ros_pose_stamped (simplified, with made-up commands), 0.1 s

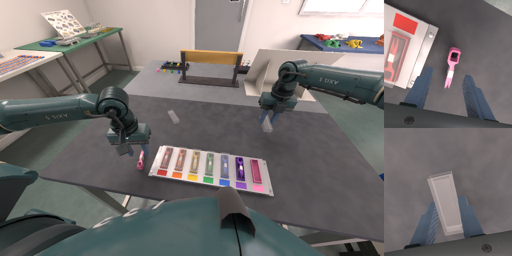R 586 -191 78, -1 0 -100, 6 -100 0, 30. L 332 260 65, 1 0 -100, -26 97 0, 44. Base. Head 13 46. Camera 108 18 468, 68 16 -72, 22 -97 0
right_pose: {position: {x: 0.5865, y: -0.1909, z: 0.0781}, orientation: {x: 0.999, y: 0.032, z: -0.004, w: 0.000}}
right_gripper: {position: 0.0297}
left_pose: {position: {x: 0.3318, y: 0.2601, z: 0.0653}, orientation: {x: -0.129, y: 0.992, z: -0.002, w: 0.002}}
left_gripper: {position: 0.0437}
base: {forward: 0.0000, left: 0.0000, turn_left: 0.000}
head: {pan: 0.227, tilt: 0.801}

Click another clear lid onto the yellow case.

right_pose: {position: {x: 0.5867, y: -0.1911, z: 0.0779}, orientation: {x: 0.999, y: 0.033, z: -0.004, w: 0.000}}
right_gripper: {position: 0.0207}
left_pose: {position: {x: 0.3313, y: 0.2673, z: 0.0588}, orientation: {x: -0.129, y: 0.992, z: 0.001, w: 0.002}}
base: {forward: 0.0002, left: 0.0003, turn_left: 0.000}
